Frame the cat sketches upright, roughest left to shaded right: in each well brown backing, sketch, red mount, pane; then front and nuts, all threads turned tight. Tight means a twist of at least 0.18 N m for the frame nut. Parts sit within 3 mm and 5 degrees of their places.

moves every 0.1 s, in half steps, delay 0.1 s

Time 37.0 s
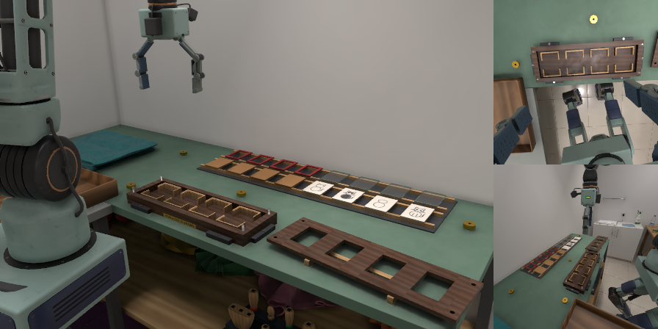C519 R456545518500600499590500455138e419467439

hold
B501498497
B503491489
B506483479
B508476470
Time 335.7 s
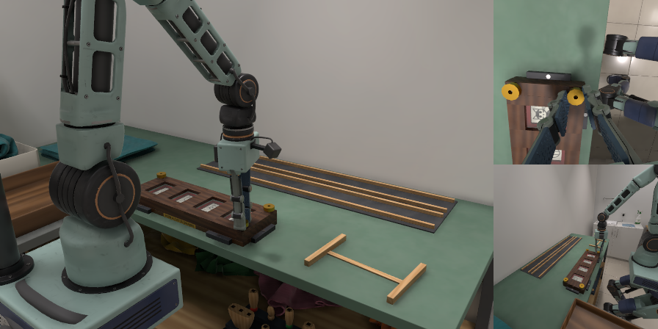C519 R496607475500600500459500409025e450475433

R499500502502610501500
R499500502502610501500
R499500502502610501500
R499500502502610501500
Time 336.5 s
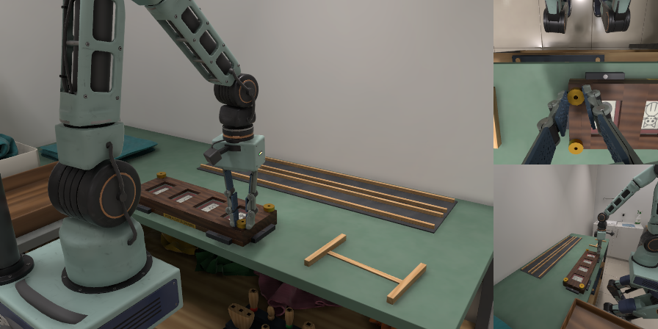C519 R496607475500600500412500547025e450475433

R499500502500510500500
R500500500500464500500
R501500498500426500500
R500500500500404500500
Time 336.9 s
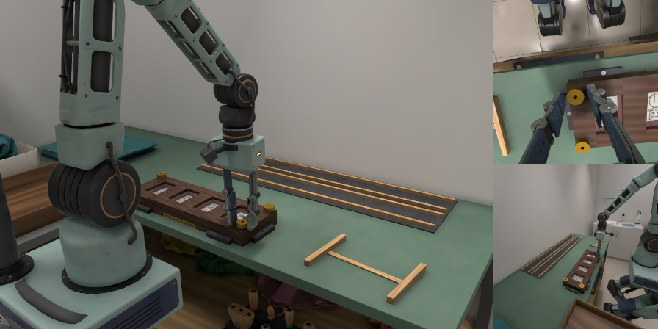C519 R496607475500600500410501544038e449475433

R500500500500394500500
R500500500500394500500
R500500500498396499500
R500500500498396499500
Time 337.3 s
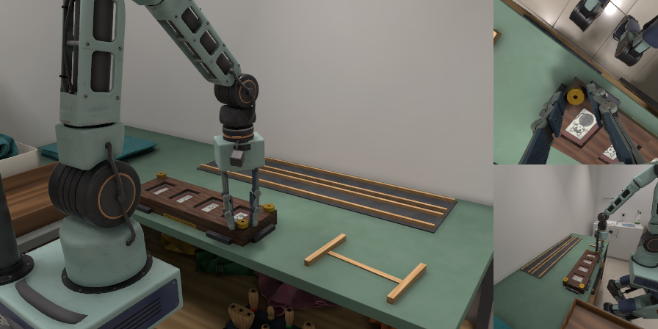C519 R496607475500600500403500476038e450475433

R500500500500394500500
R500500500500394500500
R500500500498394499500
R500500500498394499500
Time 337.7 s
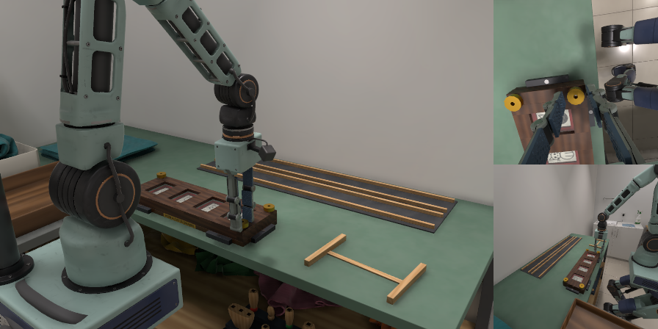C519 R496607475500600500458500409038e450475432

R500500500500394500500
R500500500500394500500
R500500500500394500500
R500500500500394500500
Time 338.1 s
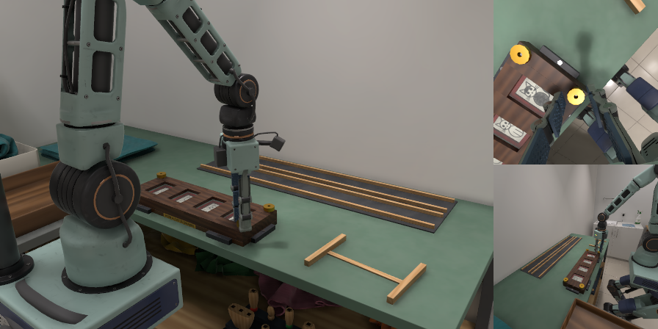C519 R496607475500600500537500407038e450475432

R500500500498394499500
R500502500499394497500
R500502500501394498500
R500500500500394500500
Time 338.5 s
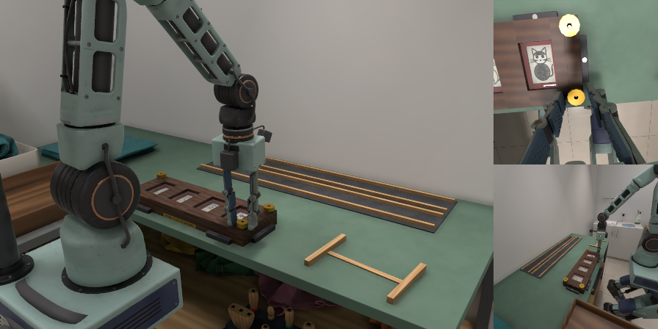C519 R496607475500600500593500462038e451475432

R500498500498396499500
R500500500498396499500
R500500500500394500500
R500500500500394500500
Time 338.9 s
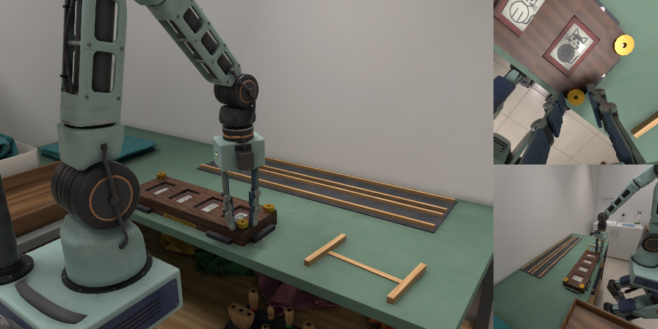C519 R496607475500600500592500540038e451475432

R500500500498394499500
R500500500499394497500
R500500500500394500500
R501500498500398500484
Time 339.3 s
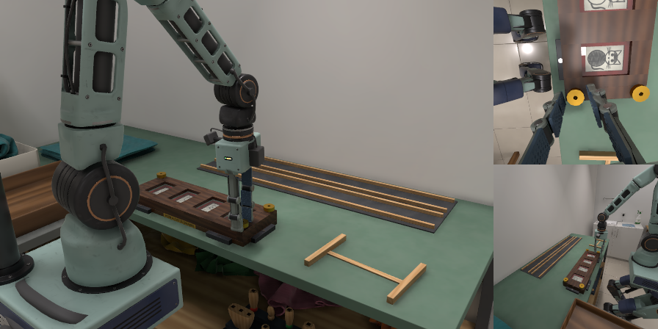C519 R496607475500600500534500594038e451475432

R500500500500418500500
R500500500500442500500
R500500500500470500500
R500500500500492500494
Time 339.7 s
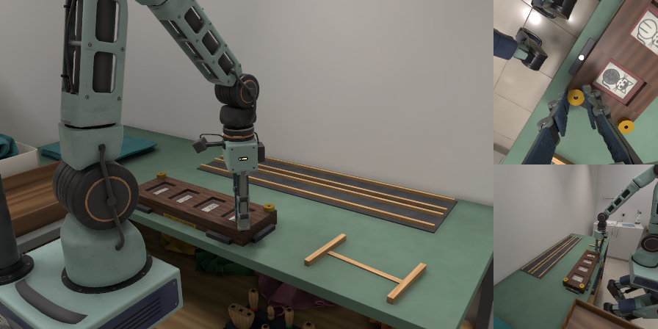C519 R496607475499600500480500598025e451475432

hold
hold
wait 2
R500500500500546500500
R500500500500592500500
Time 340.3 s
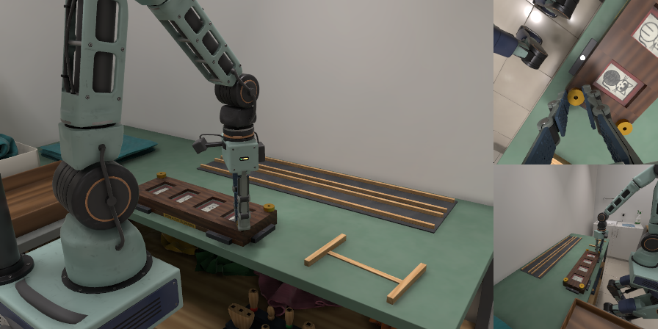C519 R496607475500600500484500599025e451475432

R500500500500608500500
R500500500500608500500
R500500500502610501500
R500500500502610501500
